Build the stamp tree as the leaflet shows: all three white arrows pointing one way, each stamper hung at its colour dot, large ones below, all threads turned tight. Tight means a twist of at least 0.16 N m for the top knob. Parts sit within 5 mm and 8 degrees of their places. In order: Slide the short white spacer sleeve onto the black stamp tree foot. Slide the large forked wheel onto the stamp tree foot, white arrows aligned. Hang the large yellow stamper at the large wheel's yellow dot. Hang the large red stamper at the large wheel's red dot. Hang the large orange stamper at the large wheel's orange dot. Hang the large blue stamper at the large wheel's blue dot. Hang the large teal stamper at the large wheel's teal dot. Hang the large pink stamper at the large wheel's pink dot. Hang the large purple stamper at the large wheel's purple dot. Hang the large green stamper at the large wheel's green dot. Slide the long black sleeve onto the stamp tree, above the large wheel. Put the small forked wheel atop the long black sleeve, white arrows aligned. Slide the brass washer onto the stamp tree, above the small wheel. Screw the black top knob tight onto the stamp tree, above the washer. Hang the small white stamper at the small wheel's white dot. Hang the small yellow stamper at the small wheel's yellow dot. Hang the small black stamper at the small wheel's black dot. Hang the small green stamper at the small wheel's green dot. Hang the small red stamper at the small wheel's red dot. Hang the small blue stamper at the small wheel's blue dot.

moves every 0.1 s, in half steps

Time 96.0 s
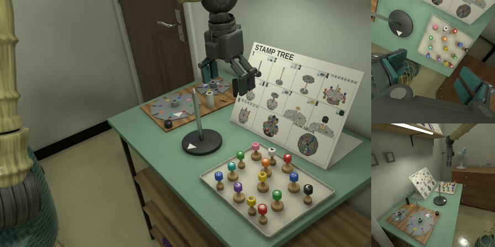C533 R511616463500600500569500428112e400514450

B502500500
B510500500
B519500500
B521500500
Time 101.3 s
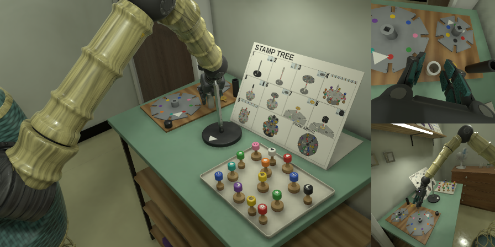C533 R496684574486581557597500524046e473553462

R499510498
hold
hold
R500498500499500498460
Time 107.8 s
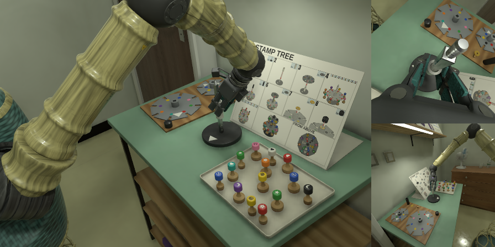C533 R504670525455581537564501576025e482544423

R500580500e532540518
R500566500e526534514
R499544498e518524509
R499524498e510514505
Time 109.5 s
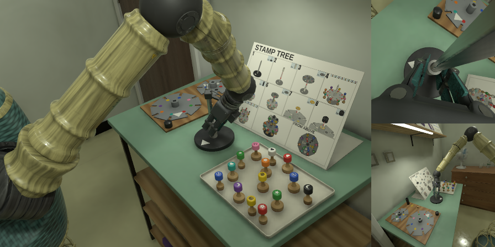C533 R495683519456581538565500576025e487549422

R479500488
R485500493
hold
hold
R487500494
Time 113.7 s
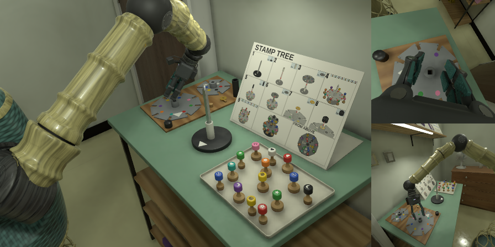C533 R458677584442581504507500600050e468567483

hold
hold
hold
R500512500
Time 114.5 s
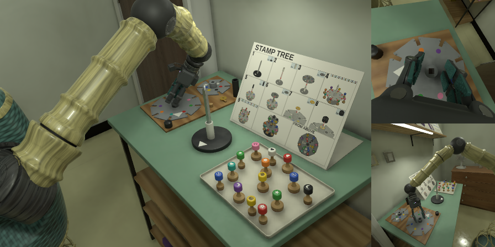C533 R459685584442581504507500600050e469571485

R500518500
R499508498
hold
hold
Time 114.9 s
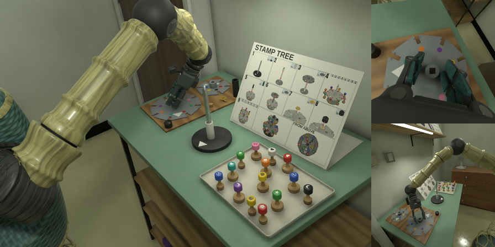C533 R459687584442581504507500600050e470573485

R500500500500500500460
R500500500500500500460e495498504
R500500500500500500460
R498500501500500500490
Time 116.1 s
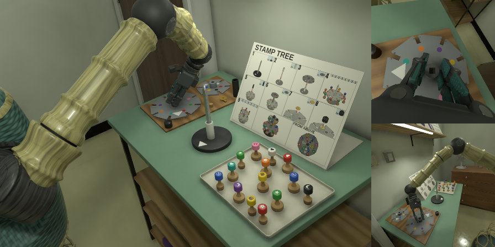C533 R459685584441581504507500600031e469572485

R506436492500504500500
R510416480500510500500
R521406463500520500500e495422438
R528406452500526500500e494418424
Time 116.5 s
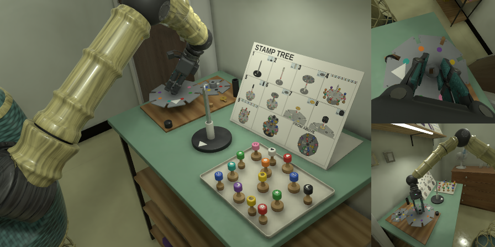C533 R462667578443581511519500598031e468559476

R532408446500528500500e496420417
R533412444498530501500e491424414
R535412443498530501500e488428413
R533414444500530500500e484434412
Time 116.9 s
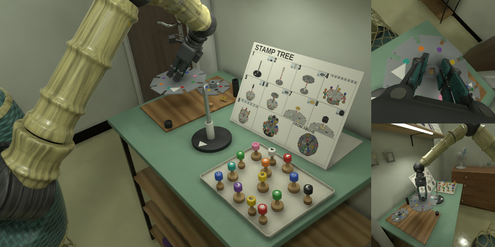C533 R469648566447581524541500591031e466542457

R537418438500530500500e479436410
R537424432498532501500e476440409
R542432426498532501500e475444407
R544442421500532500500e472450408
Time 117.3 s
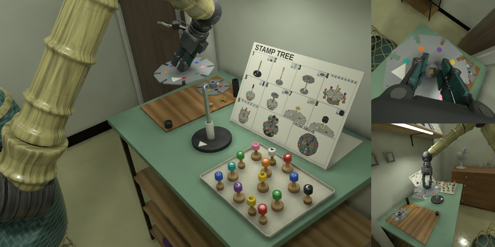C533 R478632550454581537562500578031e461529436

R548456415500532500500e472456408
R549468411500532500500
R550482408498532501500
R550494408497530499500
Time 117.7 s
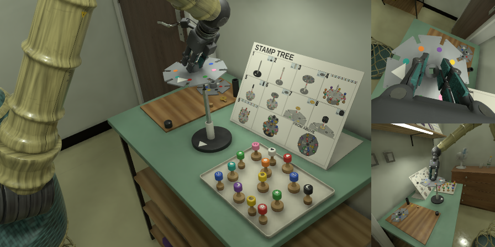C533 R488626530464580548580500560031e456521415

R541510424497524499500e484486444
R529522445497518499500e492494467
R515524471e502500487
R506518492500502500500e504502501
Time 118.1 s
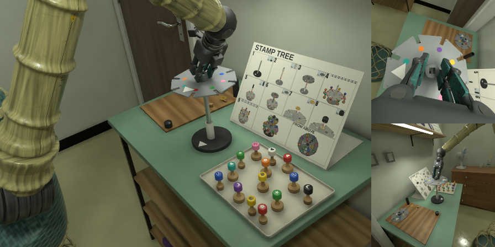C533 R494630519470581551586500551031e454519406

R498512501e502502506
Re501502502
R498498501
hold
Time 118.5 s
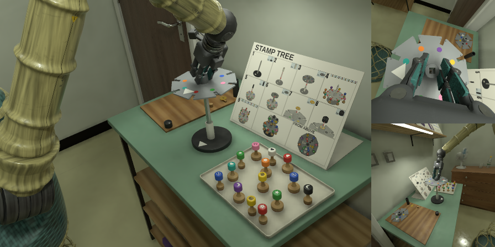C533 R493631519470581551586500551031e455520406

hold
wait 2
R500510500
R500520500
R500524500
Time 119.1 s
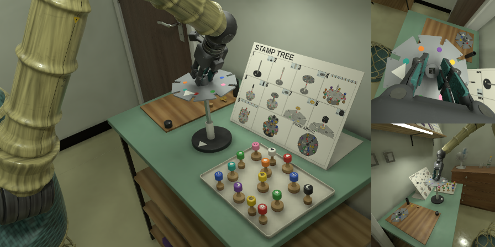C533 R493633519470581551586500551031e456521407

R500524500
R500524500
R500528500
R500544500
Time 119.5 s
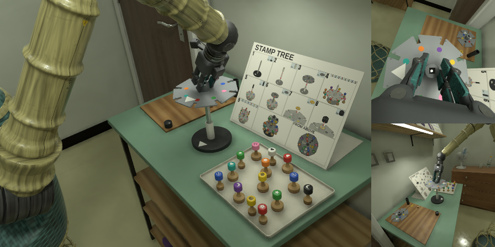C533 R493640519470581551586500551031e460523408

R500564500
R500584500e545532520
R500592500e550538522
R500586500e549542519
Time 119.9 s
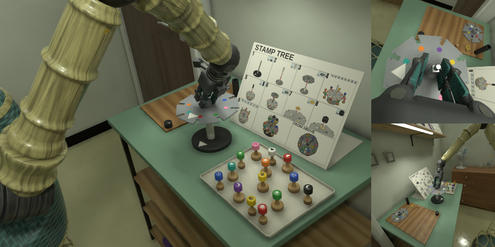C533 R493657519470581551586500551031e469530411

R500574500
R500550500
R500528500500500500515
hold
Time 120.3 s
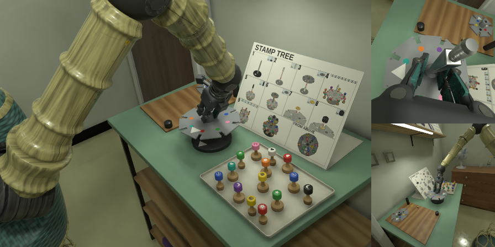C533 R493669519470581551586500551031e477537413

R500502500
hold
hold
hold
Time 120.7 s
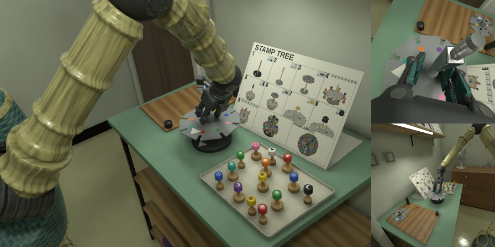C533 R494669519470581551586500551046e477537413

R504486492
R510468481
R520448465
R528436452497502499494e459460462
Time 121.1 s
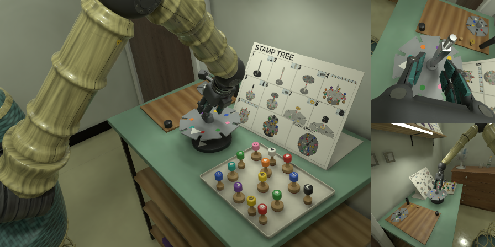C533 R497661514470581551586500551046e474534408

R535450437492502494500e448456474
R538474427486502490500e450460490
R540498420481502490500e453466506
R543512417477504489500e457470522
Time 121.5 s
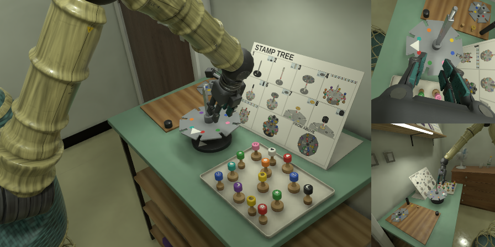C533 R505657497476587543587500549040e463525405

R542518415474504486500e458474532
R542520415474504486500e460476537
R542520415476504485500e464482542
R545520416476504485500
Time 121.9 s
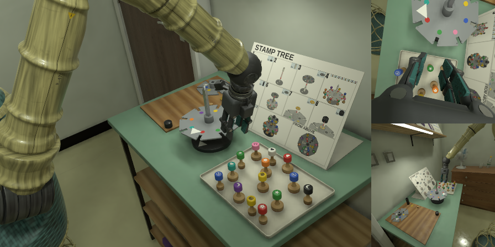C533 R514661478486595527589500546040e456521411

R543520417474504486500
R543522417474504488500
R543526417474504488500
R541528420474504488500e489504565
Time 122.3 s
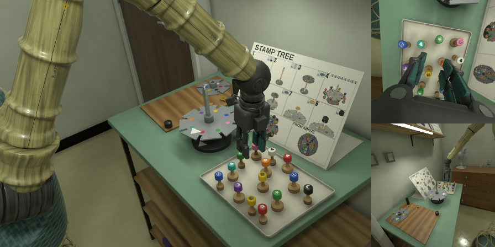C533 R523666459495599510590500543040e453520419

R534534433477504489500
R525536451482504491500
R513532472
R505524490
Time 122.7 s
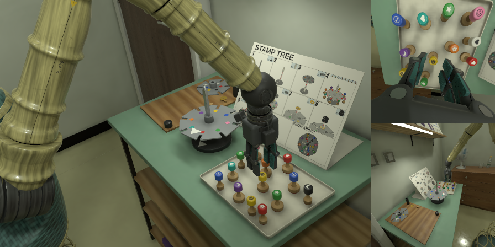C533 R528673450499600500591500541040e454522428

hold
hold
R498500501
hold
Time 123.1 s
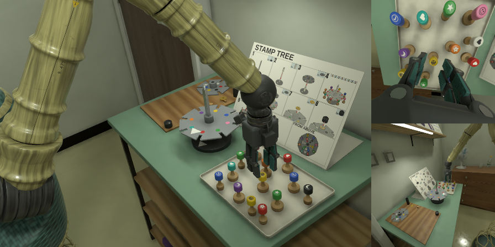C533 R528674450500600500591500541040e455523429

hold
hold
hold
hold
R500508500
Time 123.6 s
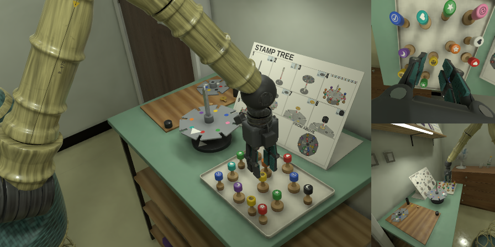C533 R528674450500600500591500541040e455523429

R499520503
R499528503
R500532500
R499524498
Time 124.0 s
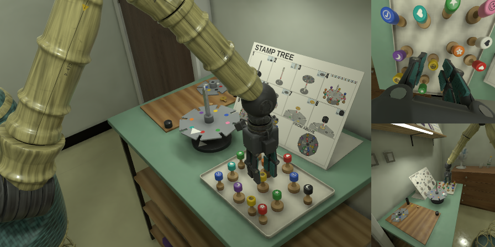C533 R528680451500600500591500541040e459526430

R500514500
hold
hold
R500500500499500498460
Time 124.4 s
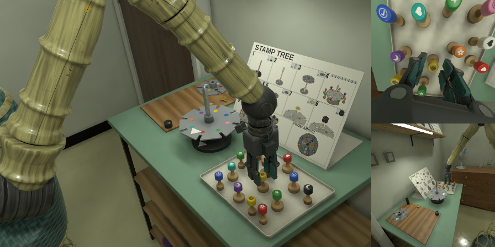C533 R528681451500600500591500541040e460527430

hold
hold
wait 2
R498498501
hold
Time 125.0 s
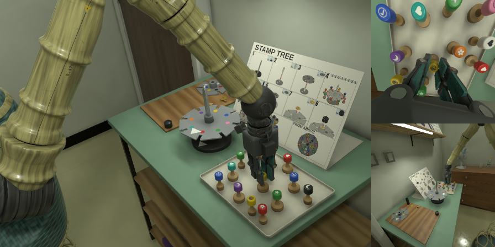C533 R528681451501600500591500541020e460527431

hold
hold
R500484500
R501466502
R503444509e465478497
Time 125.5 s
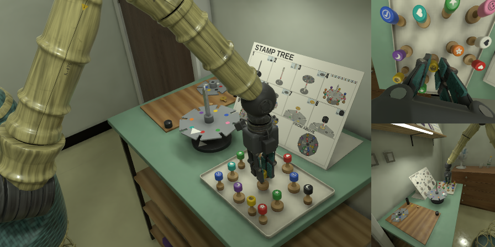C533 R528678451500600500591500541020e458525430

R510428522e459476504
R520428546e467486516
R530438568e481498530
R529450583e489506540
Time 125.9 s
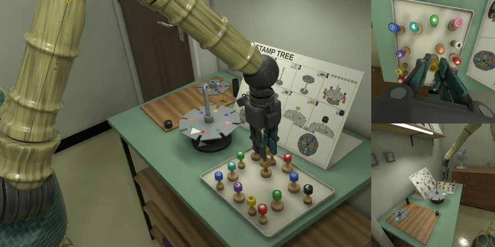C533 R532663460501600500591500541020e450522434

R524454591e490508544
R513460595e490510548
R503470599e490512548
R495480599e486514551
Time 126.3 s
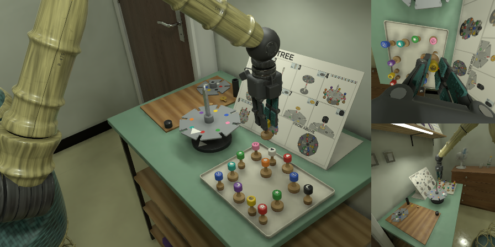C533 R536654480501600499591500541020e448524444

R487486600e485516554
R479492601e485516554
R472498601e483518555
R470502600e483520555
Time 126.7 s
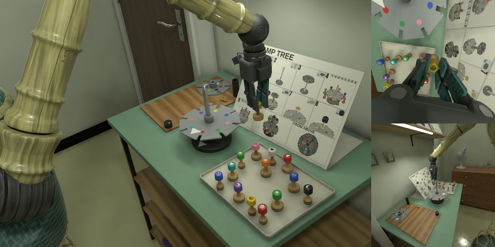C533 R533652503501600499591500541020e444528457

R469504598e483522553
R467506599e483522553
R466506597e483524553
R464508596e481526554
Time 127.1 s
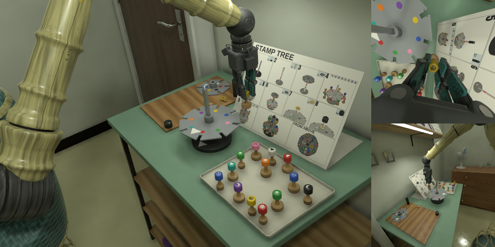C533 R526653525501600499591500541020e440533470

R459516595e480530552
R454524591e479530550
R450532579e479528548
R445544560e481520536
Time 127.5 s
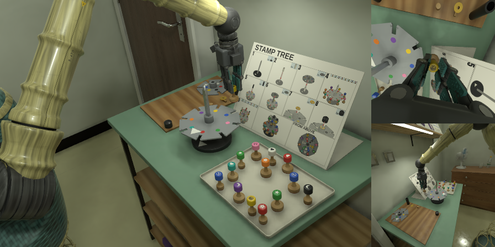C533 R517659545501600499591500541020e435539481

R442554535e499512515
R452550508e506502498
R467536491
R481518483
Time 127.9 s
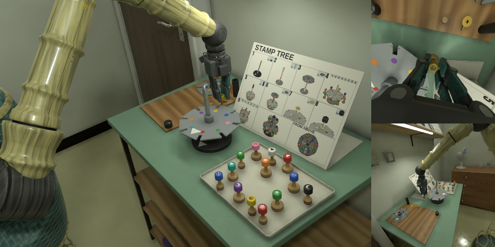C533 R507669548501600500591499541020e435541483

R491504486
R497498492
hold
hold
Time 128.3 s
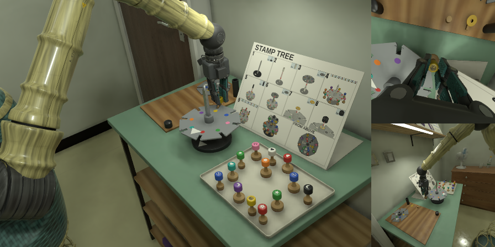C533 R505670547501600500591499541020e434540482

hold
hold
R497500491
R491502482
R488500472
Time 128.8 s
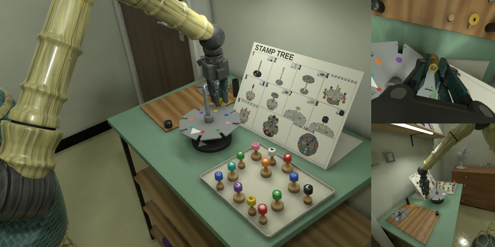C533 R505670545501600500591499541020e434539481

R489498470
R491500475
R491502482
R495506491
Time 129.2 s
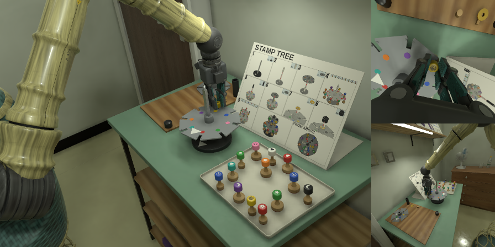C533 R502670539501600500591499541020e433536478

R499508498500500500515
hold
hold
hold
